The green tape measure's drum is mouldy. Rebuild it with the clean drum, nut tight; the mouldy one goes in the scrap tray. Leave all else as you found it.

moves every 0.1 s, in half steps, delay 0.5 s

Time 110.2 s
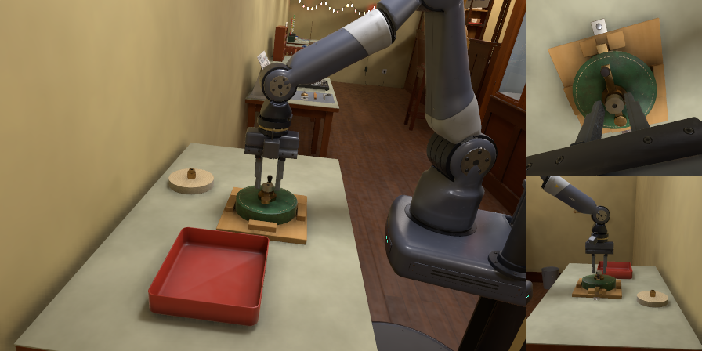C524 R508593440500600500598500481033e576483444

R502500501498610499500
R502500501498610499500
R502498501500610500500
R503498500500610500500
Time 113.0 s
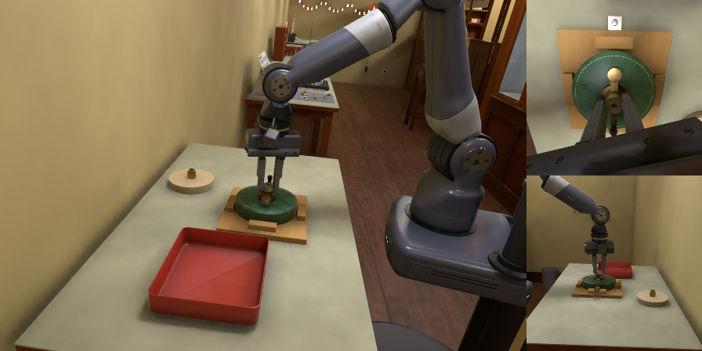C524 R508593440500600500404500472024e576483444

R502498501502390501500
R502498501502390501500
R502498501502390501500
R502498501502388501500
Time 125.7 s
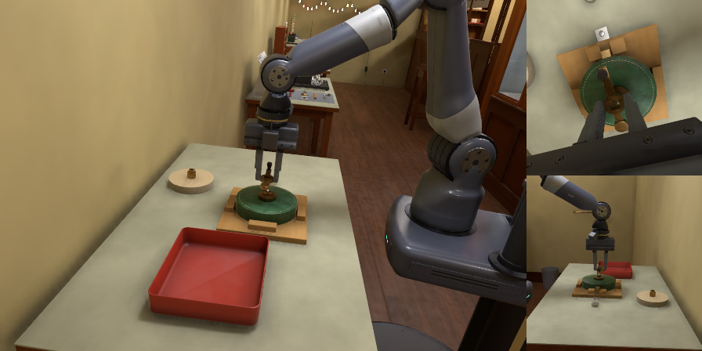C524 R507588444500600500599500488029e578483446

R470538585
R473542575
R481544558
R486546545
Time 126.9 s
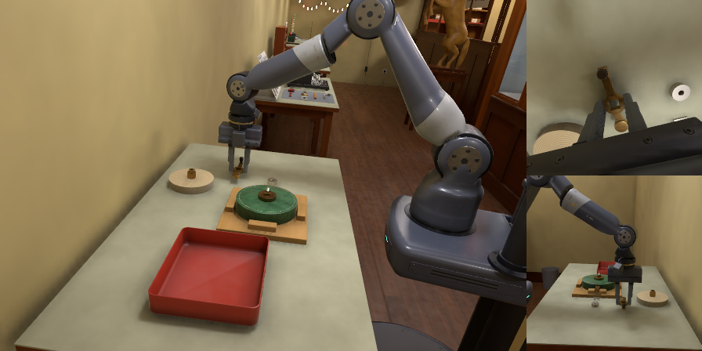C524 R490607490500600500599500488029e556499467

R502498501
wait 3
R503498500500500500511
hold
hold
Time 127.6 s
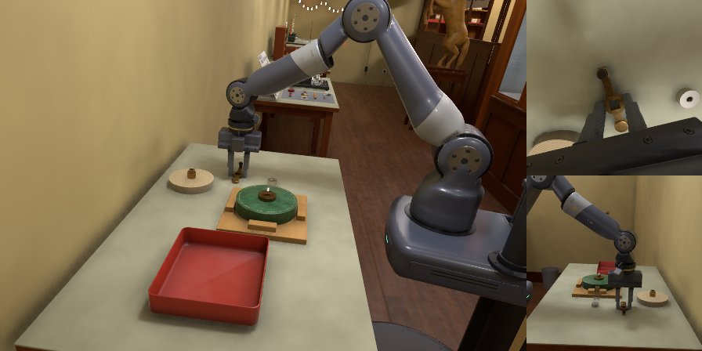C524 R490610490500600500599500488029e554501468

hold
hold
hold
R501480498500500500516
R502460497
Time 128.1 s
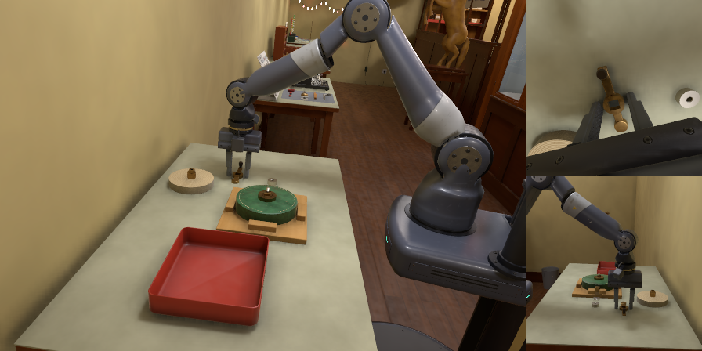C524 R490610490500600500599500488040e554501468

R508444486
R513438470
R522444444
R531454423
R535462411
R536468407
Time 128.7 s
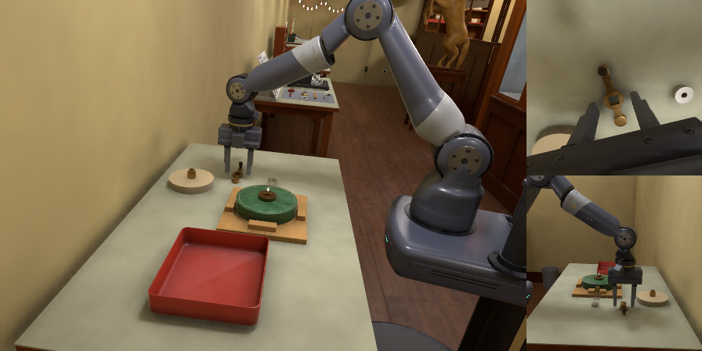C524 R490606490500600500599500488053e556499467

R536474407
R537480405
R536486407
R532494414
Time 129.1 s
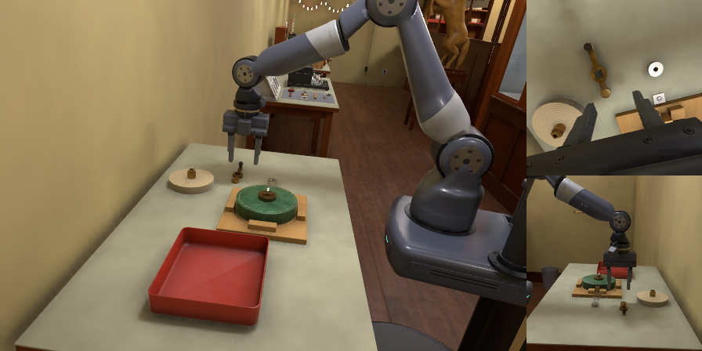C524 R494594479500600500599500488056e564491460

R528508426
R522522444
R513534470
R504542491
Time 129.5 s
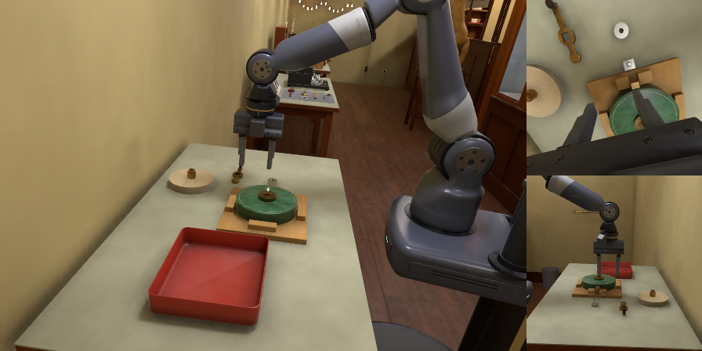C524 R502588458500600500599500488056e574485451

R502538501
R502526501
R502512501
hold
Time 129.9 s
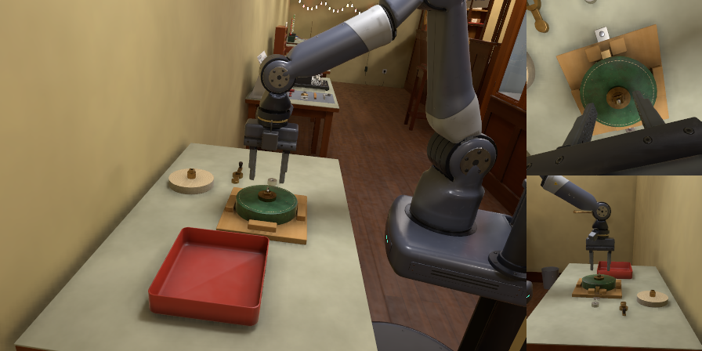C524 R508590441500600500599500488056e577483445

hold
R502498501500500500460
R502498501500500500460
R502500501500500500460
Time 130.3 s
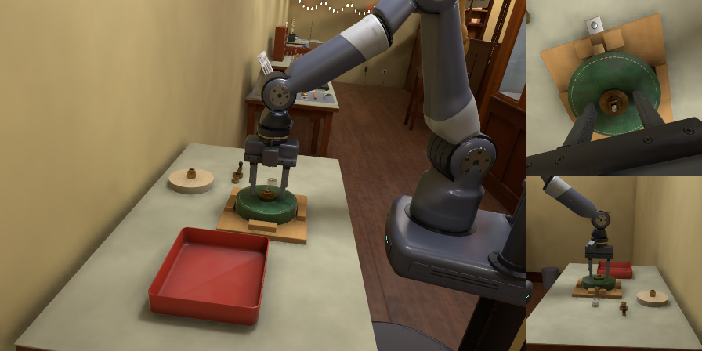C524 R508598440500600500599500488056e573485444

R502500501500500500460
R502500501500500500490
R502500501500500500490
R502500501500500500490
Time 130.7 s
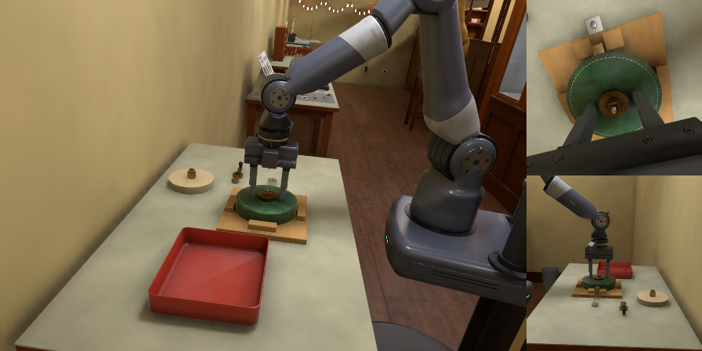C524 R508598440500600500599500488051e573485444

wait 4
R502482501
R502464501
R502452501
R499450502
R483452500
R462458497
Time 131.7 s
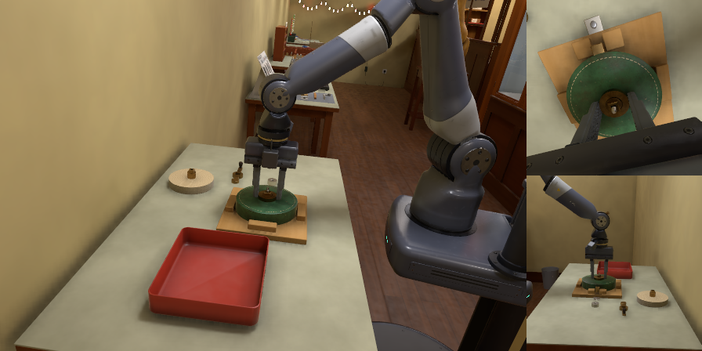C524 R508598440501600500599500488041e573485444

R433474492
R410492490
R401506488499498502500
R404516490
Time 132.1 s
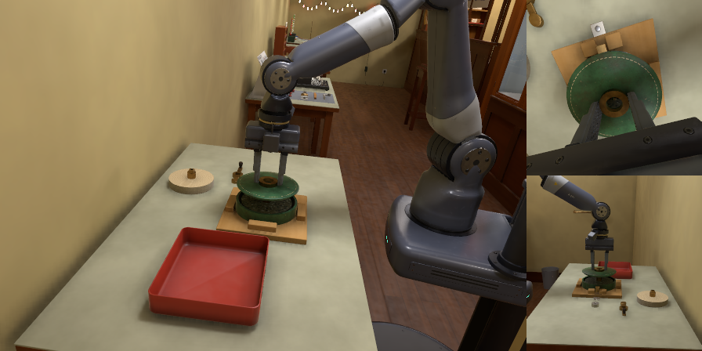C524 R508588440500600500599500488041e578483444

R407526490
R410532490
R422538491
R435544493
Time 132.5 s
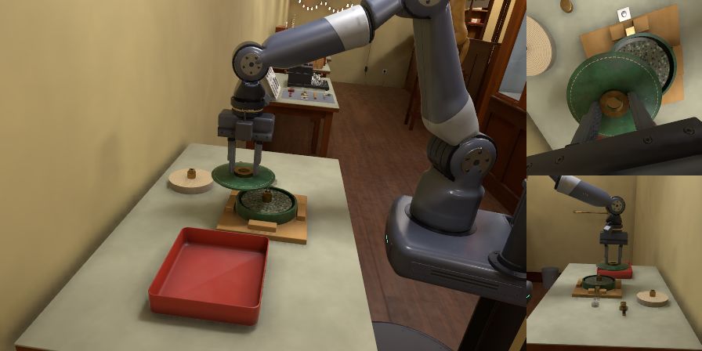C524 R491584438501600500599499488041e569487444

R451546495
R464546495
R478542499
R490538500
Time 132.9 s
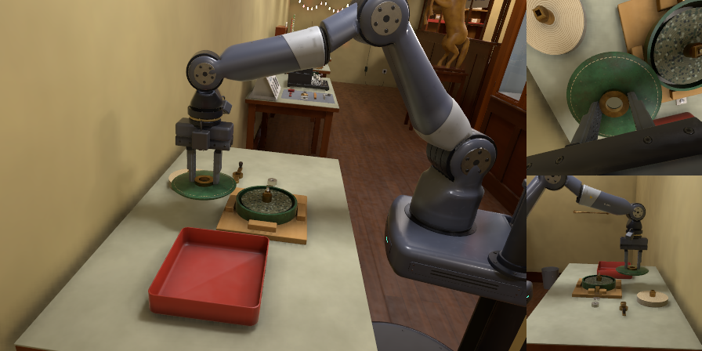C524 R471590436501600500599499488041e552500442

R497530500
R500522500
hold
R504502501
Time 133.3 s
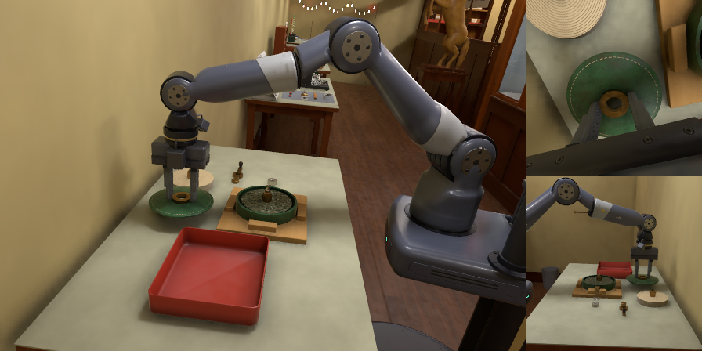C524 R460601434500600500599500488041e541513441

hold
hold
R502500501500500500516
hold
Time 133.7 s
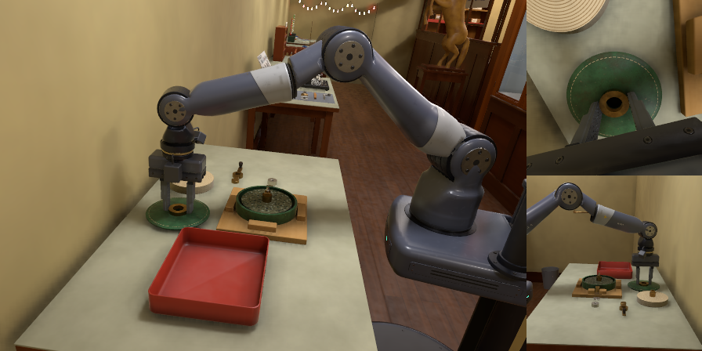C524 R459607434500600500599500488041e538517441

hold
hold
hold
hold
hold
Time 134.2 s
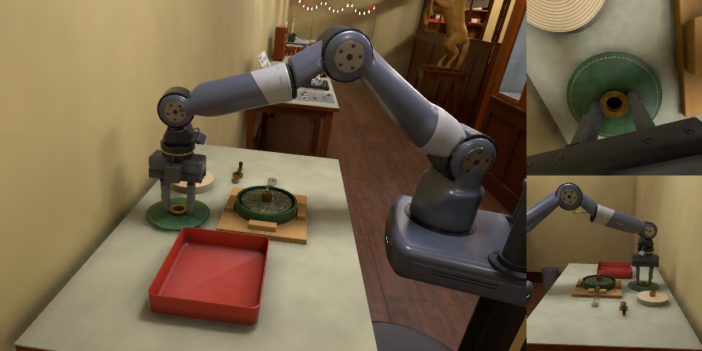C524 R459608434500600500599500488046e538517441

R506476502500500500479
R515454504
R544442505
R573444510
R592448512
R600458513
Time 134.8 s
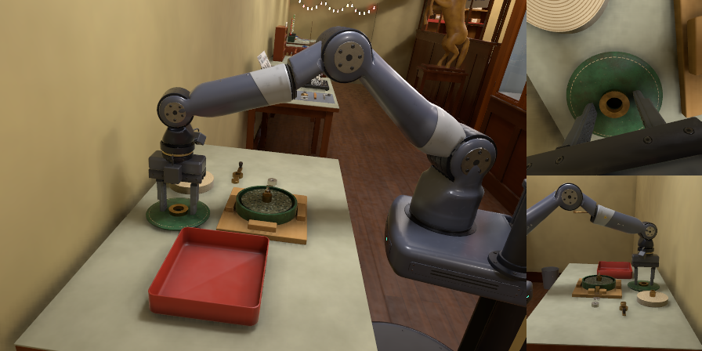C524 R459608434500600500599500488057e538518441

R603466513
R605472514
R602478514
R599488515
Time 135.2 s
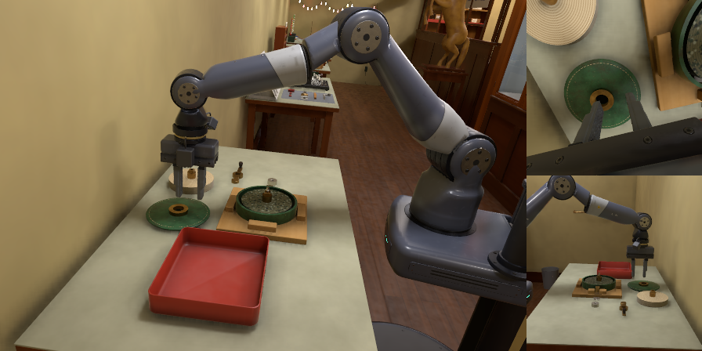C524 R468597435500600500599500488036e546506441

R580508510
R557528508
R529542505
R510546503
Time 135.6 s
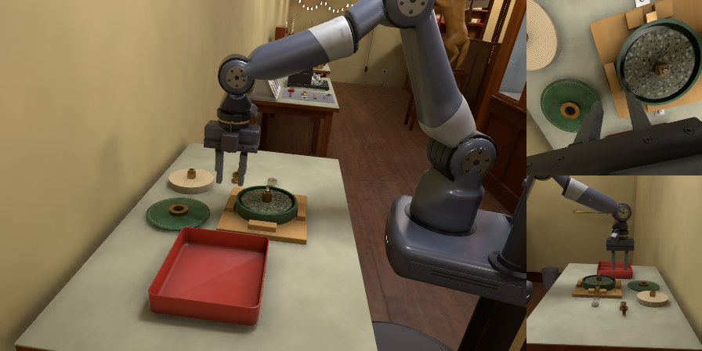C524 R490589438500600500599500489036e564490443

R502540501
R500528500
R500514500
hold
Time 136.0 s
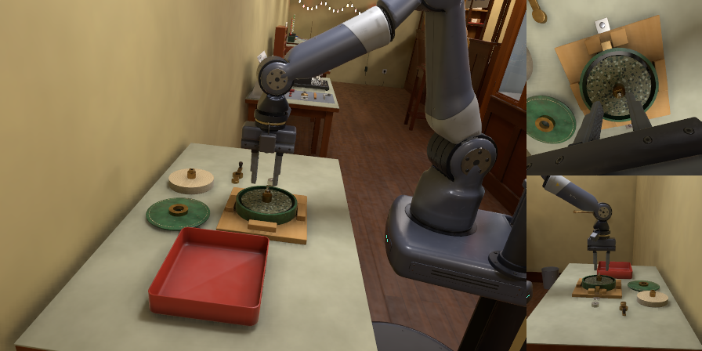C524 R507591440500600500599500488036e576483444

hold
hold
R502498501500500500497
R502498501500500500496
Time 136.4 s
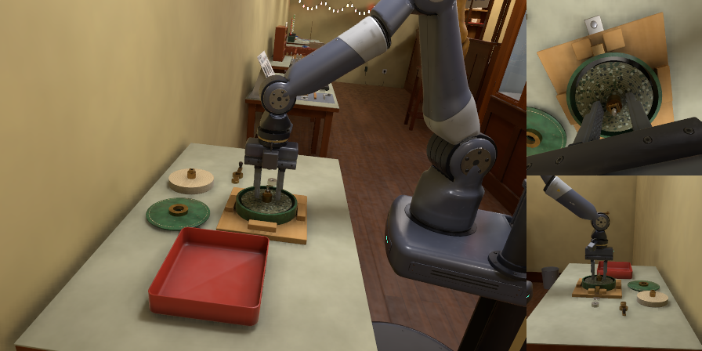C524 R508599440500600500599500488036e572485444

hold
R502500501500500500497
hold
R502498501500500500497
hold
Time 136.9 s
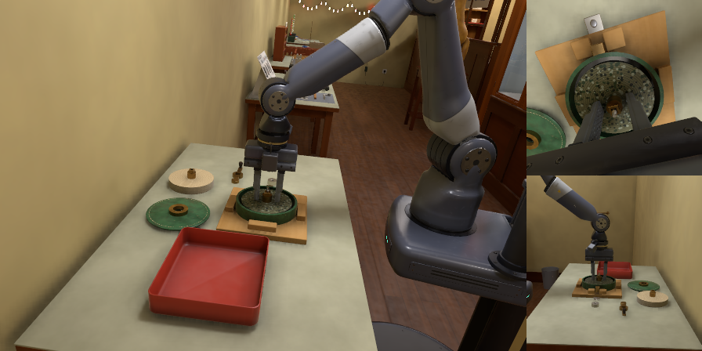C524 R508600440500600500599500489033e572486444

R502498501499500502497
hold
R502500501500500500497
hold
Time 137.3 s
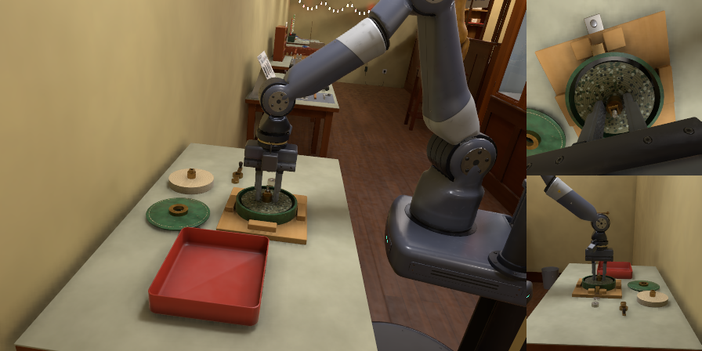C524 R508600440500600500599500489026e572486444

R502500501500500500497
hold
hold
hold
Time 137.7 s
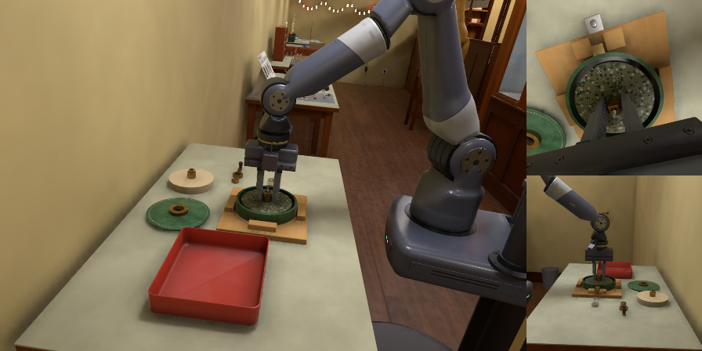C524 R508600440500600500599500488021e572485444

hold
R502490501
R502484501
R500486500
hold
R502494501500502500500
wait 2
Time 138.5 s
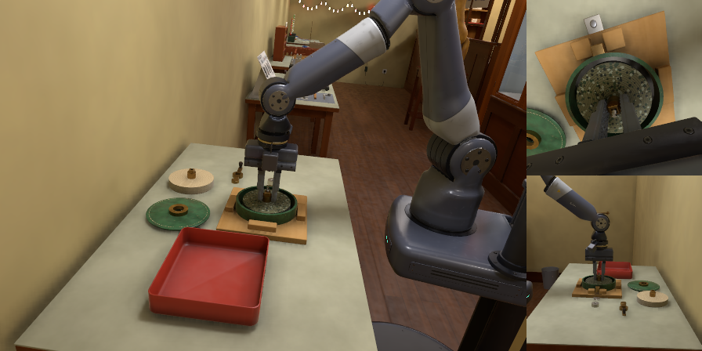C524 R508599440500600500599500488020e572485444

R503480500
R503460500
R502448501
R500446500
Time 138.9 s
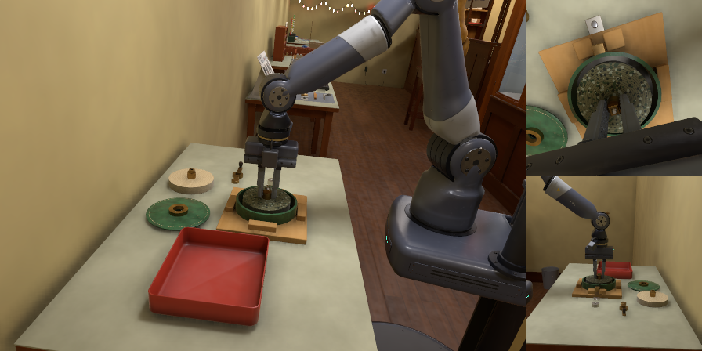C524 R508598440500600500599500488020e573485444

R498446489
R492452471
R479466444
R470480420
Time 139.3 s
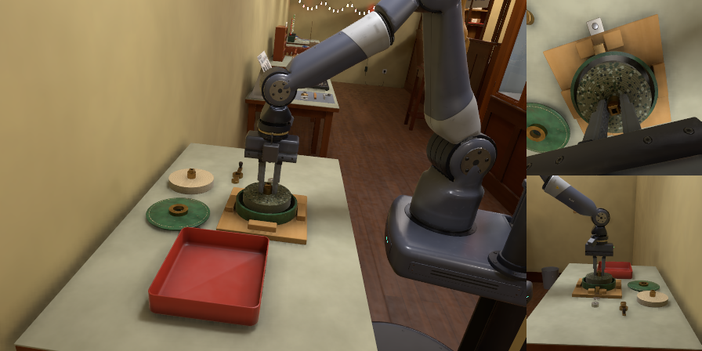C524 R508594440500600500599500488020e576484444

R464492408
R464498405
R464504405
R464508405
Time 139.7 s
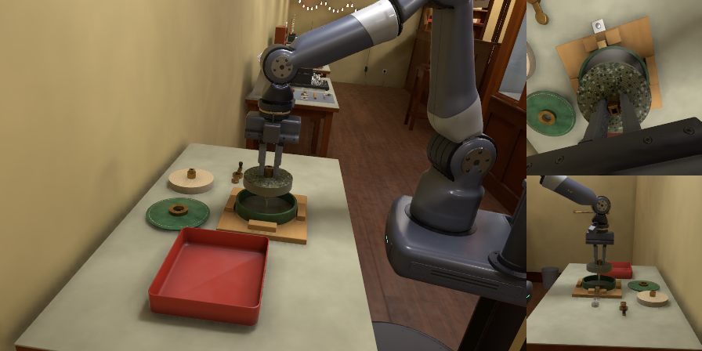C524 R507583437500600500599500487020e580482444

R466510406
R468512410
R470516420
R475518431
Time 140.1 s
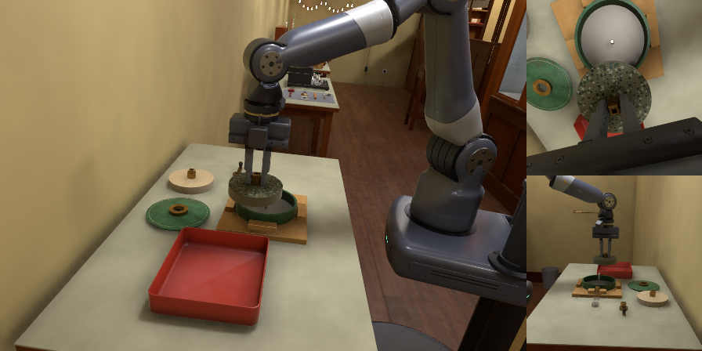C524 R499580418500600500599500487020e574485436

R478520443
R484520458
R490518473
R496516485
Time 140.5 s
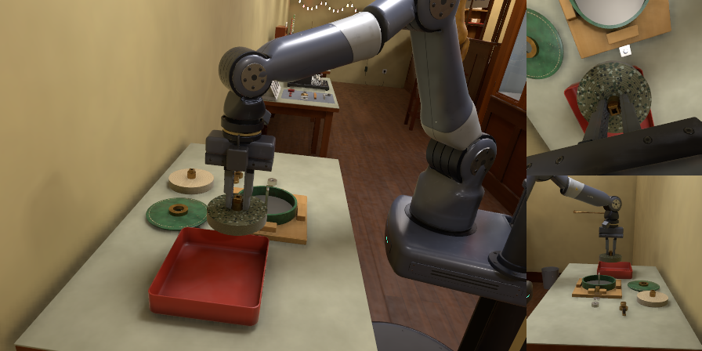C524 R491583397500600500599500487020e564493426

R499510494
hold
hold
hold
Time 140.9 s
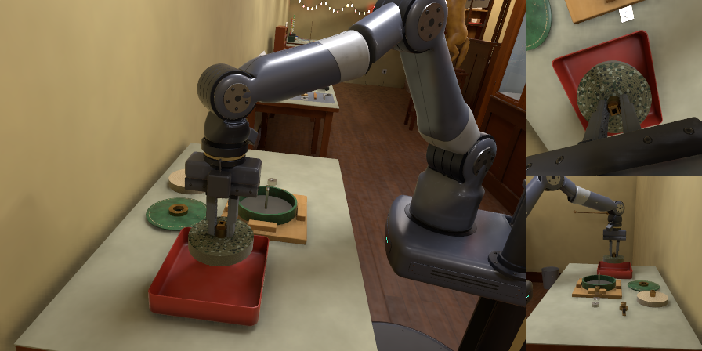C524 R486588384500600500599500487020e558501419

R502516501
R502538501
R502546501
R503542502
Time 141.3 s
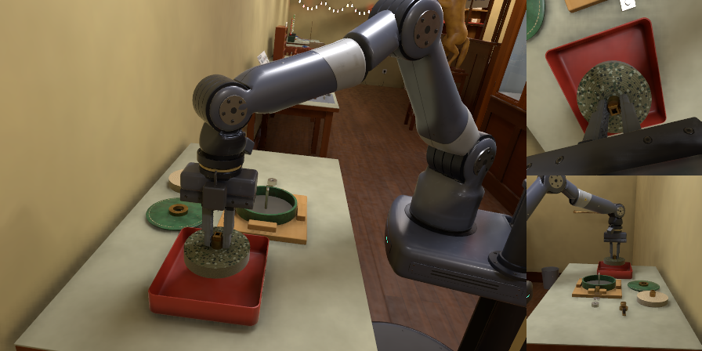C524 R485591381500600500599500488020e556503417

R503532502
R502524501
R502510501
hold
hold
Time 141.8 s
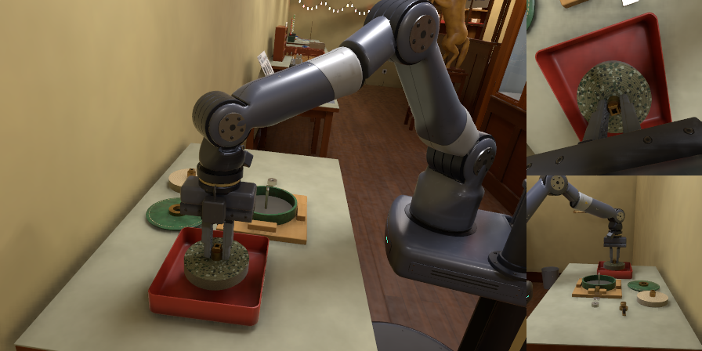C524 R485598381500600500599500488020e554505416

R503500500500498500513
hold
hold
hold
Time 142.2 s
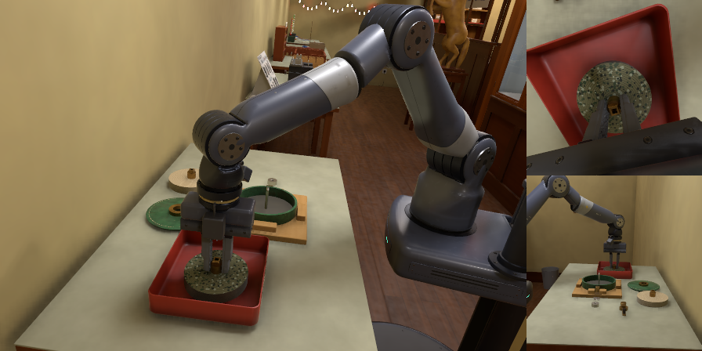C524 R485604381500600500599500488020e553507416

hold
hold
R502476501499500502503
R501454506
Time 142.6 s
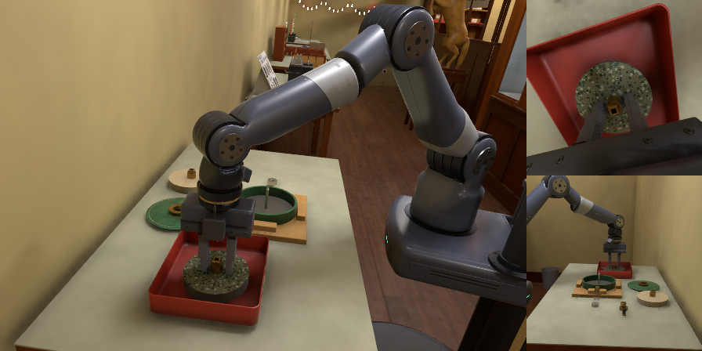C524 R485604381500600500599500488033e553507415

R495446526
R490450550
R481460576
R476474595
R473482605
R472484607
